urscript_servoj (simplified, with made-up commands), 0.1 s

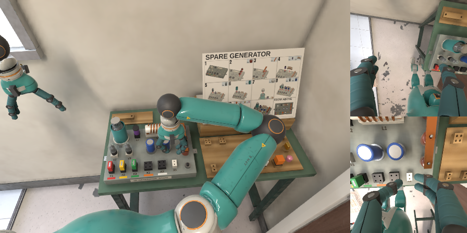R joints 110 83 -55 130 -69 100 -10, 381 -216 948, 0 -3 -100, -7 -100 3, 24, tips 0 -21 145, 12 20 146, -12 20 146. L joints 147 71 -84 85 -62 109 -40, 507 215 1110, 0 0 -100, 0 -100 0, 126, tips 0 75 145, 12 -74 147, -12 -74 147. Torso joints 362. Base. Camera -43 -159 1621, 65 -10 -75, -17 -99 -1
right: servoj([1.9234, 1.4545, -0.9591, 2.2758, -1.2065, 1.7486, -0.1775])
right: rq_move(207)
right: set_thumb([0.000, -0.021, 0.145])
right: set_index([0.012, 0.020, 0.146])
right: set_middle([-0.012, 0.020, 0.146])
left: servoj([2.5579, 1.2355, -1.4656, 1.4809, -1.0836, 1.9043, -0.7046])
left: rq_move(0)
left: set_thumb([0.000, 0.075, 0.145])
left: set_index([0.012, -0.074, 0.147])
left: set_middle([-0.012, -0.074, 0.147])
set_torso([0.362])
set_base([0.000, 0.000, 0.0000])

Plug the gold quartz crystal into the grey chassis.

right: servoj([1.8092, 1.6861, -0.9117, 2.2739, -1.2014, 1.7119, -0.4171])
right: rq_move(206)
